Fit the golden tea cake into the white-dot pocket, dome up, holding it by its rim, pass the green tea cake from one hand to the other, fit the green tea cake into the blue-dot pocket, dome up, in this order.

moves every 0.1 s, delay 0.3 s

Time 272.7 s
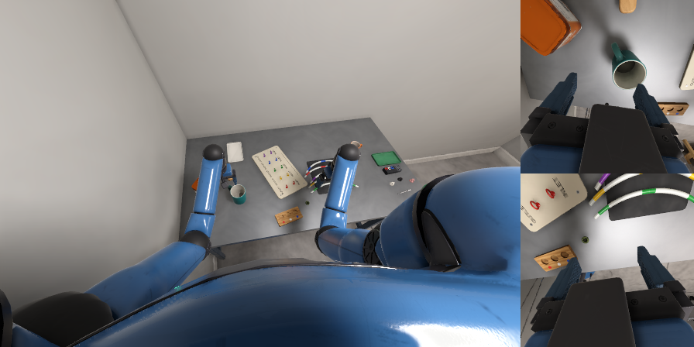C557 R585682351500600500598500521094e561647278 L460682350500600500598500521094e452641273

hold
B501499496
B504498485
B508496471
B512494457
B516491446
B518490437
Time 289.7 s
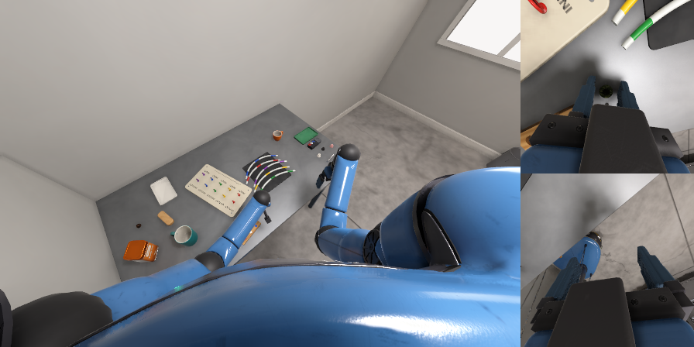C557 R585682351500600500598500521094e561647278 L502722338494597525597500523038e464646258

hold
L500500500500500500493
hold
L500499500500500500504
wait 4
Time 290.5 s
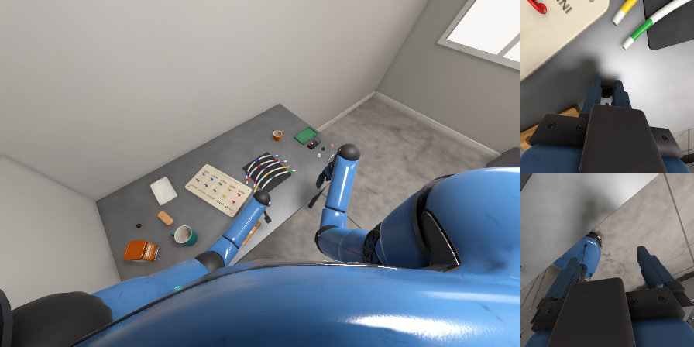C557 R585682351500600500598500521094e561647278 L502722339494597525597500523021e464646258

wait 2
R494501499502499503460 L500490500
R488502498504499506460 L500479500
R483502496506498509460 L500473499499500496500
R478502495508497512500 L500473498498499491500
R474502495509497514460 L500481498496499487500
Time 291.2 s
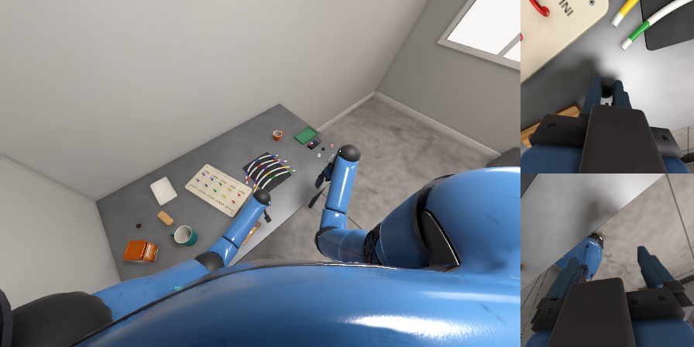C557 R583683350497600502598503521094e561647277 L502718339494597525597500523021e463646257

R472503495509498514468 L500490499495499484500
R472503496510497514500 L501494499495499483500
R473503496510497515500 L501494499495499483500
R473502495510497515500 L501494499495500483500
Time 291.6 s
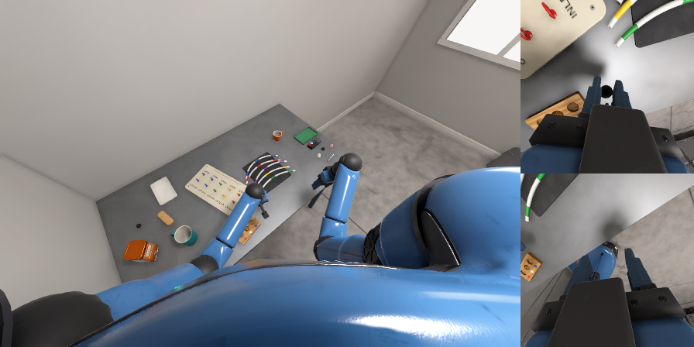C557 R574684349479597513595517526048e559649270 L502709338509597521596486524021e460647255

R473501495510497515500 L501493499496500483500
R473501495509497515500 L500492498496499483500
R474502494509497515500 L500492498495499483500
R473502494510497515500 L500492499495499483500
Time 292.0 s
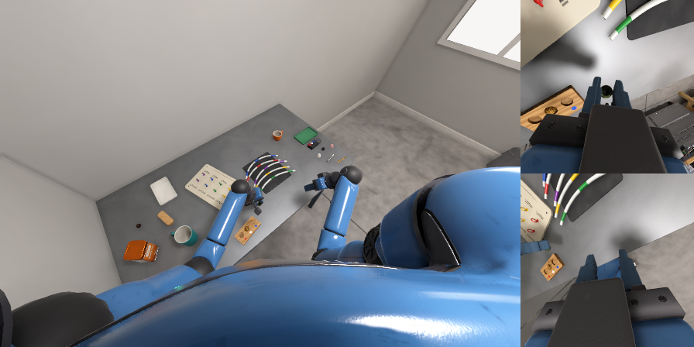C557 R561685347457587526588533534038e556650261 L502706338534593514589463527021e456648254

R473501494510497515500 L500492500495499483500
R474500494510497514500 L500493499495499483500
R474500494510497514500 L500492499496500483500
R474500494509497515500 L500491499496500483500
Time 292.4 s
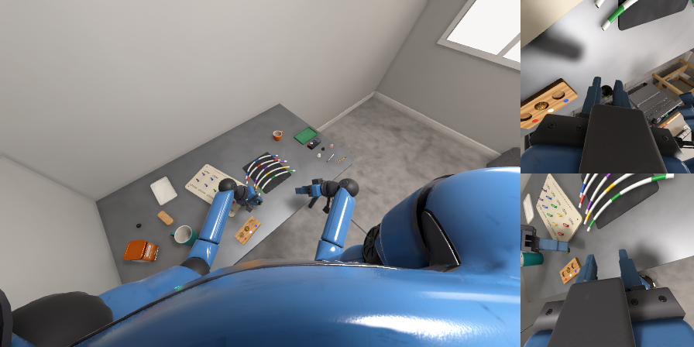C557 R549686345438570535577546544038e553651253 L502703337557582509577444531021e453648254

R474500494509497515500 L499491499495499483500
R475500493510497515500 L499491499495499483500
R475500493510497514500 L499491499495499483500
R475500493510497514500 L499490499495499483500
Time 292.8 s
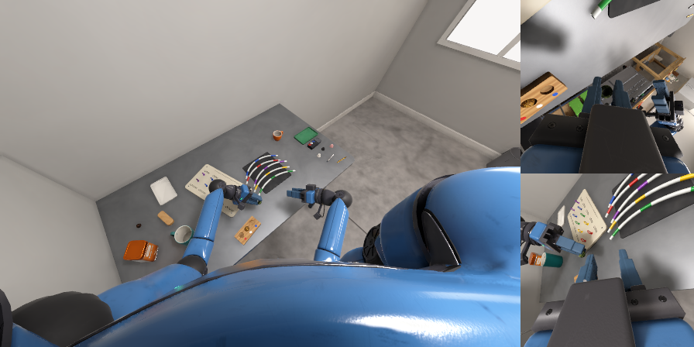C557 R538686342423549540563555555038e550650247 L502699337576565504559428536021e450648256

R475499493510497515500 L498490499495500483500
R476499493509497515500 L498491500495500484500
R476500493509497514500 L498491500496499484500
R476500493510497514500 L498491500496499485500
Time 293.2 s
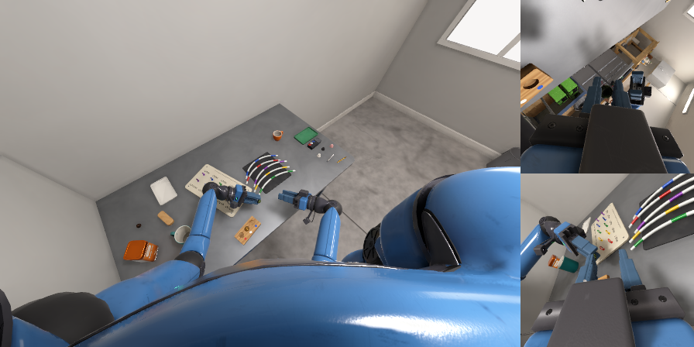C557 R528686339414528542550558565038e549650243 L502695336589546501541419542021e448647258

R477499492510497514500 L498492499496500487500
R480499493508497513500 L498493500497500490500
R483500494507498511500 L499496500498500494500
R487500495505499508500 L500498500500500497500
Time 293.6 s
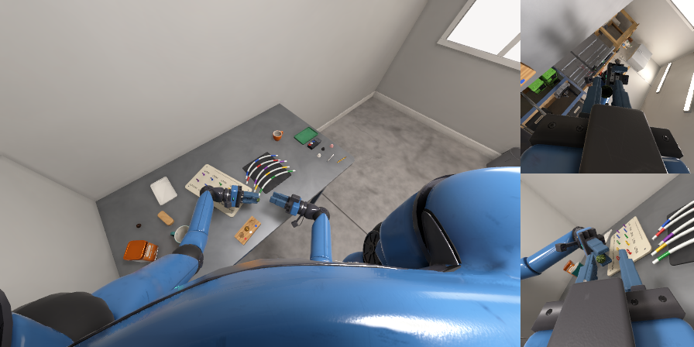C557 R517686336408502540534557575038e550650244 L501692336597523500520415548021e447645263

R492500496503499506500
R496499498502499503500
hold
hold
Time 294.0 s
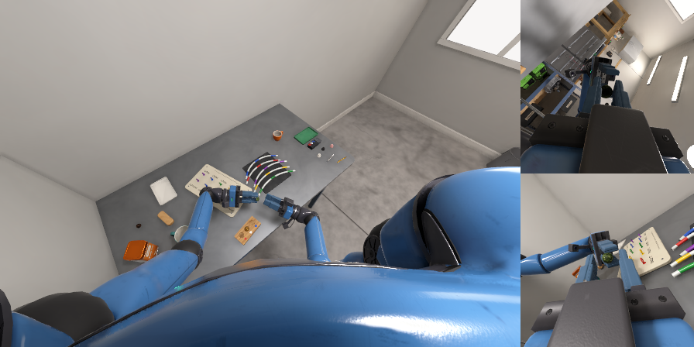C557 R509686333409481537522553582038e552650247 L500689336599512499511414551021e446644266

hold
R495500501
R489500502
R487500502
R487501503
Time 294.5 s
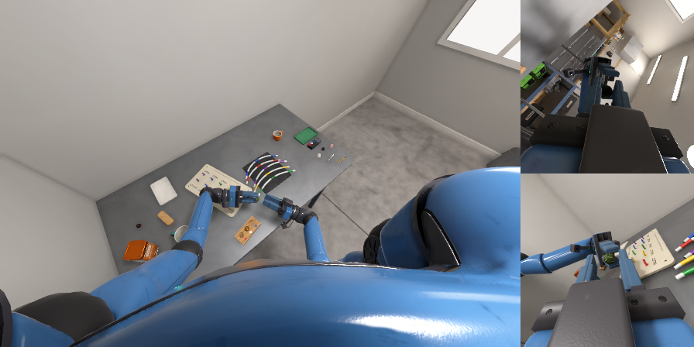C557 R508686333409479536521552583038e553650249 L500689336599512499511414550021e446644266

R489501502501500500500
R491500502
hold
hold
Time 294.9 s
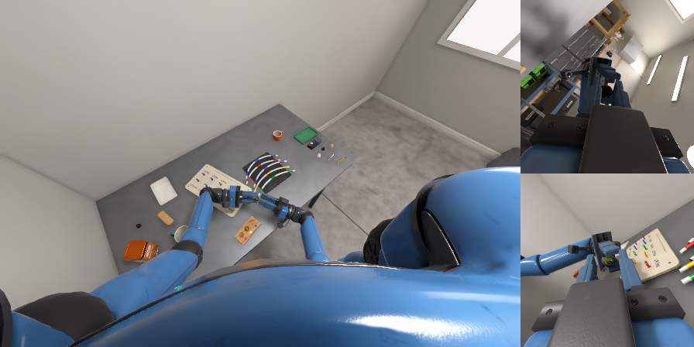C557 R504686334409479536520552583038e553650249 L500690336599512499511414550021e446644266

hold
hold
R500499500500499500478
hold
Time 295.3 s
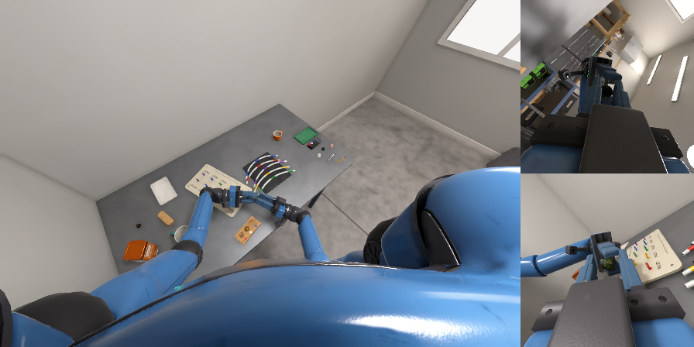C557 R501686335409479535521551583038e553650250 L500690336599512499511414551021e446644266

R500500500
hold
hold
hold
R500500499500500500493
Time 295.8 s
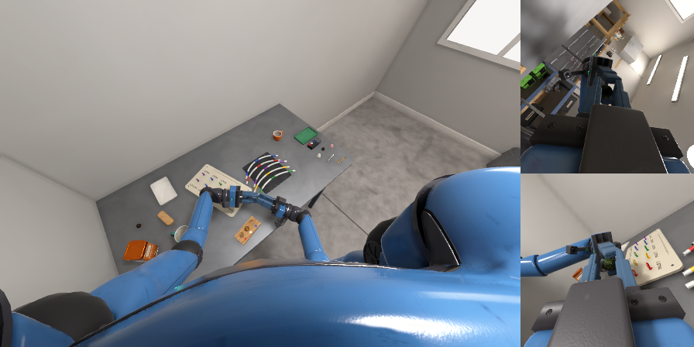C557 R501686335409479535520551583028e553650251 L500690336599512499511414550021e446644266

hold
R499500500500500500504
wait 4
L501500500500499500516
hold
hold
hold
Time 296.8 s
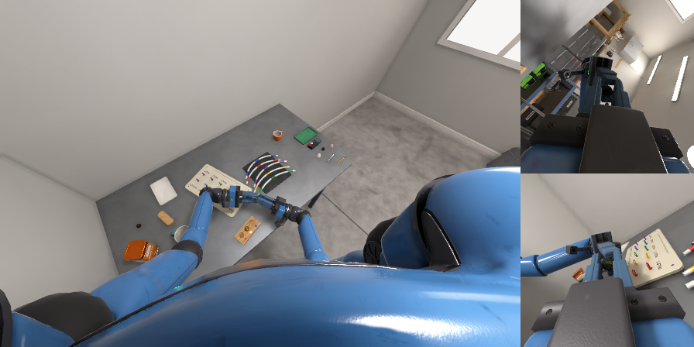C557 R500686335409479535520552583021e553650251 L500690336599513499511414550021e446644266

hold
hold
R506499498
R516499496
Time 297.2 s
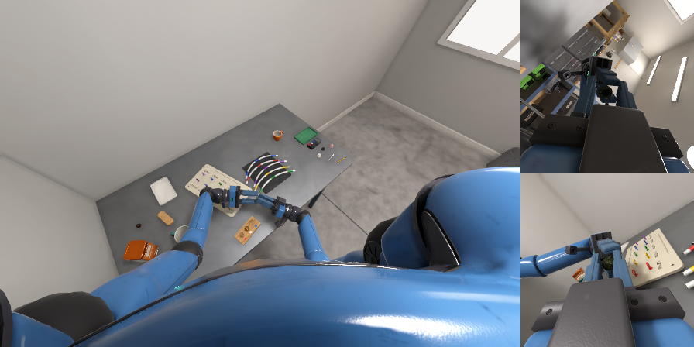C557 R500686335409479535520552583021e553651251 L500690336599513500511414551038e446644266

R517502494499500496500 L494499501
R507507493497500490500 L485500503
R498510493496501485500 L475500505
R493511494496501483500 L467500507
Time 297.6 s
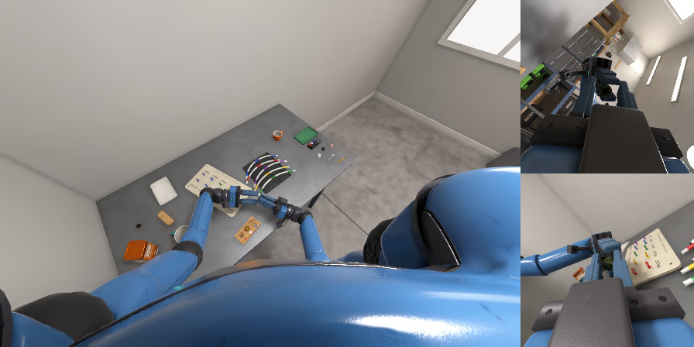C557 R504686334409479535520552583021e553650250 L500690336599513500511414551037e446644266

R491512494496500482500 L468500507
R491512494495500482500 L476500506
R492512494495501482500 L487500504
R493512493495501482500 L495500501
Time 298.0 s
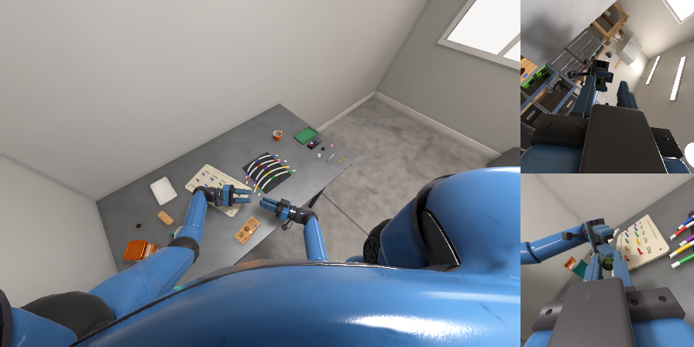C557 R505689332407496536529551581021e552650242 L492690338599512500511414551037e442642270

R493512493496500482500
R493512493496500483500
R493512493495500483500
R493511493495500482500
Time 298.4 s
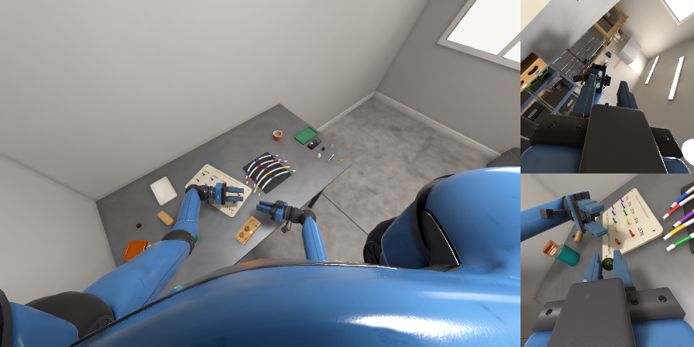C557 R500696328411528535545546577021e554648234 L483690340599512500511414551037e439640273

R493511494495501482500
R494511493495501482500
R495511493496500482500
R495510493496500482500
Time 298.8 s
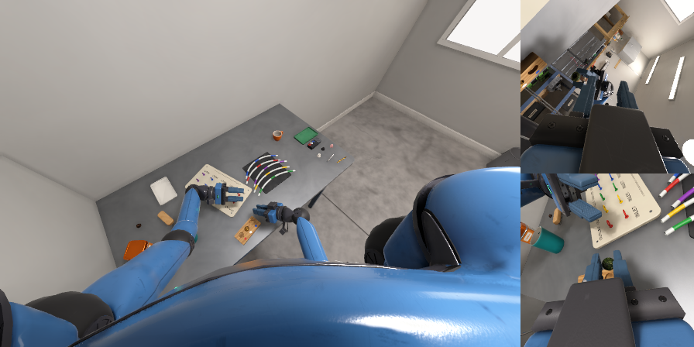C557 R497701326422553533556537574021e558647231 L483690340599513500511414551037e439640273

R495510493495500482500
R495510493495500482500
R495510493495501482500
R496510493495501482500
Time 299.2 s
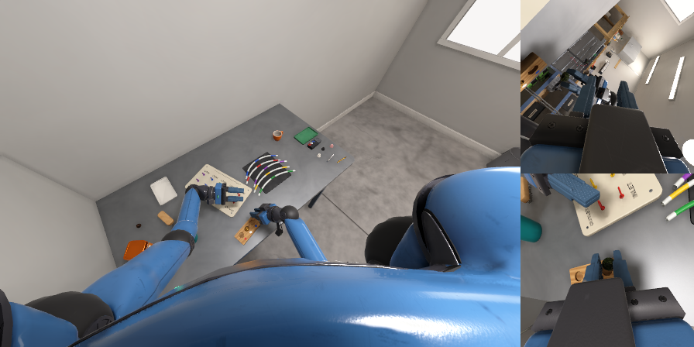C557 R495705323437572530565527571021e563648234 L483690340599513500511414551037e439640273

R496509493495500483500
R496508494496500485500
R497506495497500487500
R498504496497500491500
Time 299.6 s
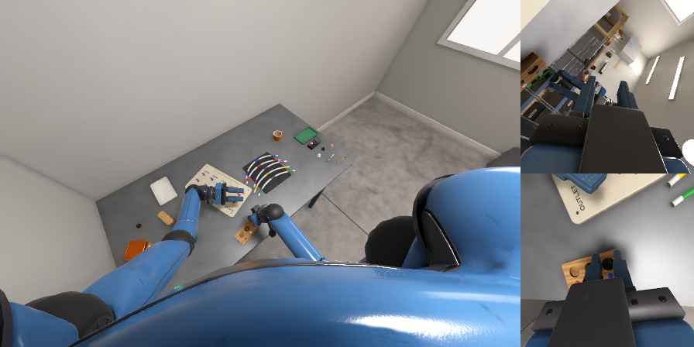C557 R492710320463590524571512569021e563649243 L483690340599513500511414551037e439640273

R499502498498500495500
R500500499
hold
hold
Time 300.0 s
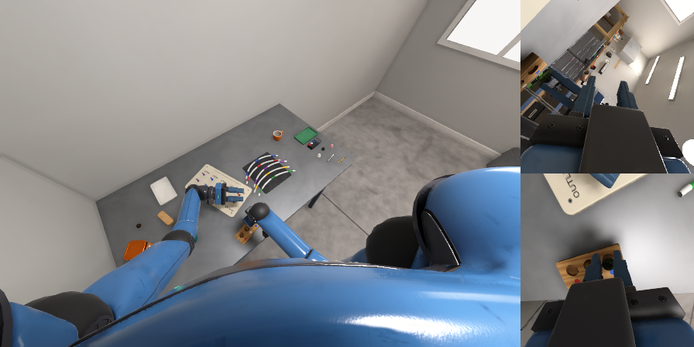C557 R491713317481596519573501569021e559650250 L483690340599513500511414551037e439640273

R500507500
R499513500
R499512500
R500509500
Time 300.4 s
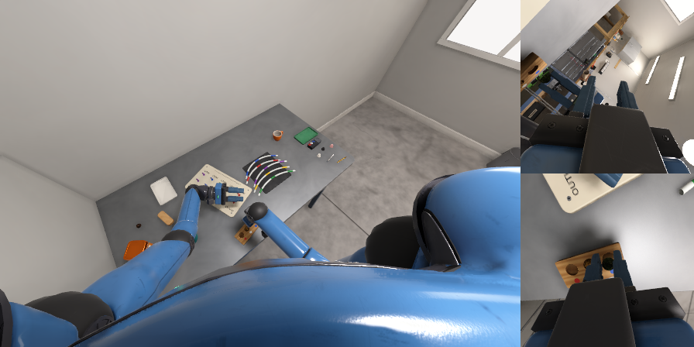C557 R491714317482597518573500569021e558650250 L483690340599513500511414551037e439640273

R500507500
R500505500
hold
hold
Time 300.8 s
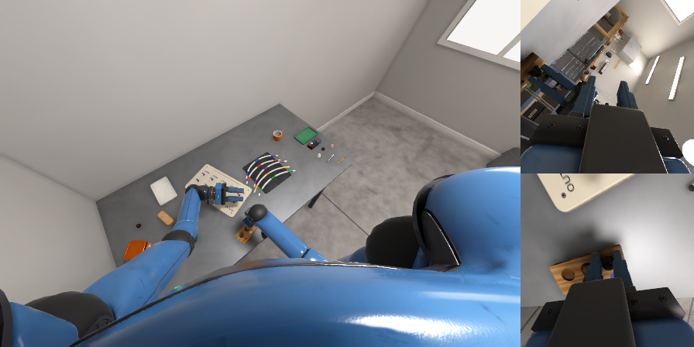C557 R491719317482597518573500569021e558650251 L483690340599513500511414551037e439640273

hold
R500500500500500500510
R500500500500500500508
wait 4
R501496499
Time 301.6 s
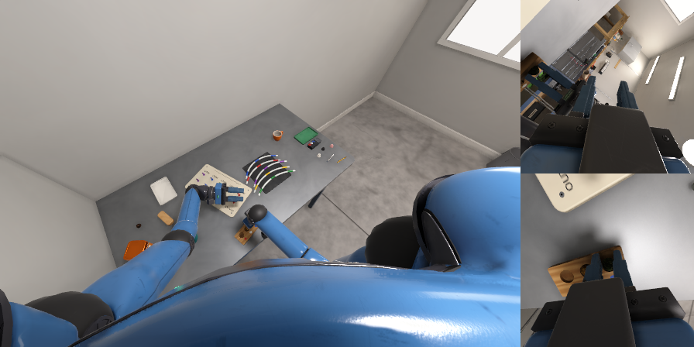C557 R491720317482597518573500569021e557650251 L483690340599513500511414551037e439640273

R501489498
R502481498
R502474498
R502471498500500500509
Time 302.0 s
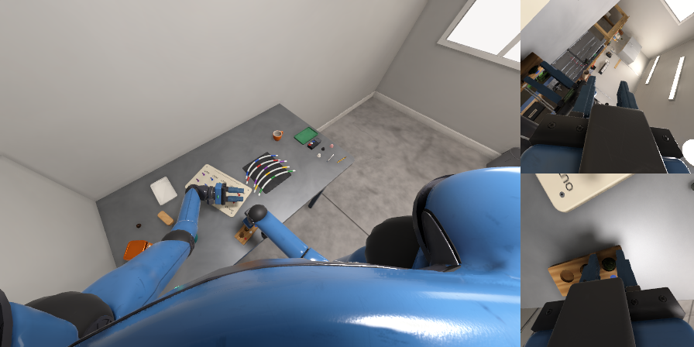C557 R491719317482597518573500569029e557650251 L483690340599513500511414551037e439640273

R502473497
R502478497
R502484498
R501490499
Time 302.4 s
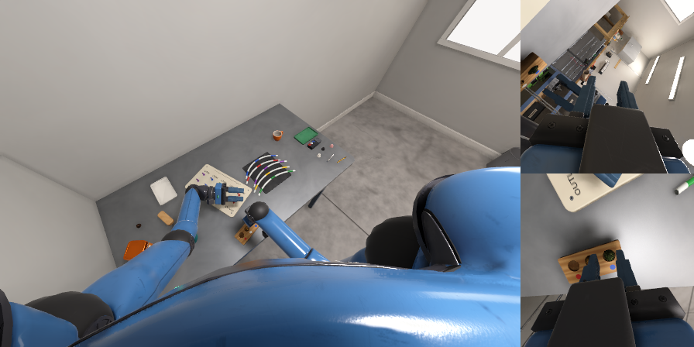C557 R492708316482597519573500569029e559650249 L483690340599513500511414551037e439640273

hold
hold
hold
hold
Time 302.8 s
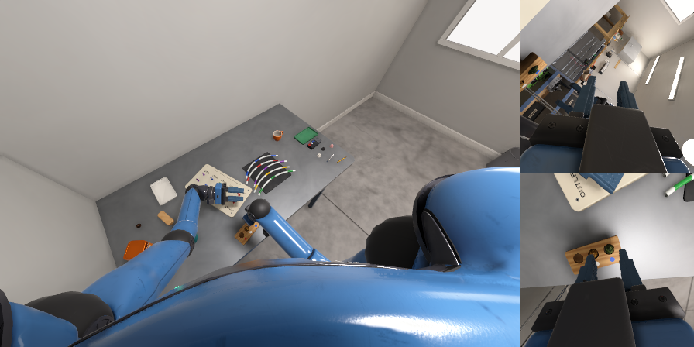C557 R492701315482597518573500569038e560650249 L483690340599513500511414551037e439640273

hold
hold
hold
hold
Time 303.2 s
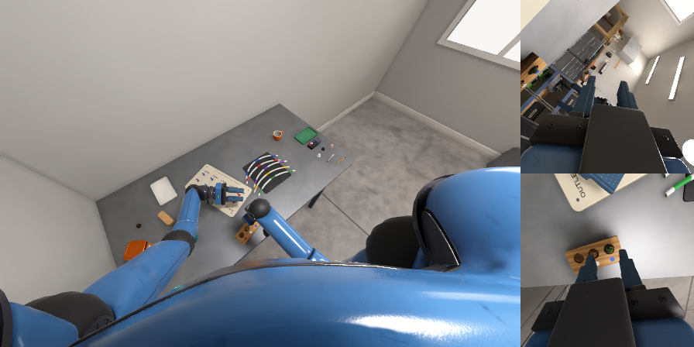C557 R492701315482597518573500569038e560650249 L483690340599513500511414551037e439640273

hold
hold
hold
hold
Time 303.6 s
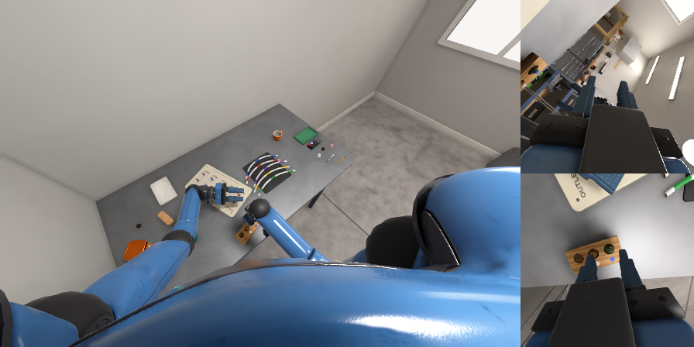C557 R492701315482597518573500569038e560650249 L483690340599513500511414551037e439640273

done
